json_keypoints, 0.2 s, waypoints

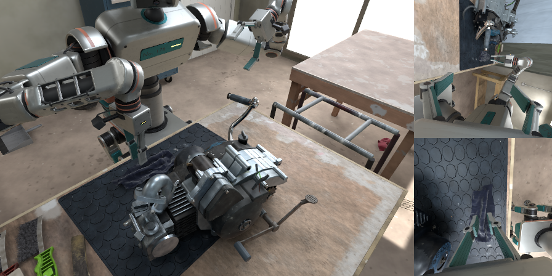R 531 -349 82, 0 0 -100, -99 -15 0, 24. L 500 126 259, 4 -86 -52, -11 -52 85, 144. Camera 1092 -624 654, -54 55 -64, 69 72 3
{"right": {"points": [531.3, -349.6, 201.8, 553.1, -345.8, 81.8, 509.7, -352.3, 81.8]}, "left": {"points": [495.2, 228.3, 321.3, 491.0, 83.3, 328.7, 508.5, 168.0, 189.8]}}

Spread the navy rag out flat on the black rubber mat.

{"right": {"points": [531.2, -360.1, 202.8, 553.3, -358.7, 82.8, 509.5, -360.5, 82.8]}, "left": {"points": [495.3, 228.5, 321.2, 491.1, 83.4, 328.8, 508.6, 168.3, 189.6]}}
